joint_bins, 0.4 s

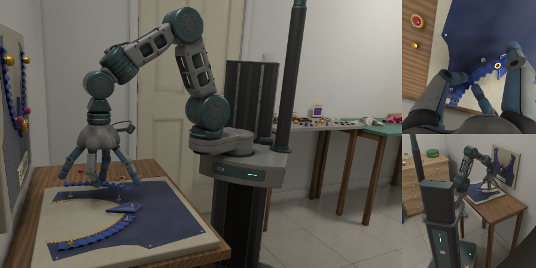R joints 24 17 15 118 0 47 -58, 468 -285 79, 0 0 -100, 95 30 0, 17, tips 0 -15 157, 106 0 152, 0 21 157, -106 0 152. Torso joints 555. Base. Camera 1093 221 400, -92 -32 -22, -34 94 6

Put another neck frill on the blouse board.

135 129 142 128 128 114 120 4 128 128 128 128 128 128 128 128 128 128 128 128 128 128 128 128
